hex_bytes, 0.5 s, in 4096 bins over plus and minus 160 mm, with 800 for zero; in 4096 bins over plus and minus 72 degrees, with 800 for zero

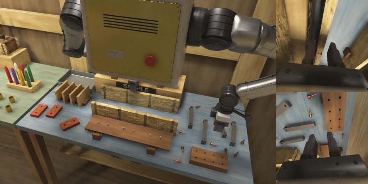R 377 700 688, 0 100 1, -29 1 -96, 27. L -4 755 1052, 0 100 0, -27 0 -96, 31. Base. Camera 888, 1 60 80, 100 -2 0

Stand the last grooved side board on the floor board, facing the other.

800800800800800800B678078079B6800800800AB9800800800
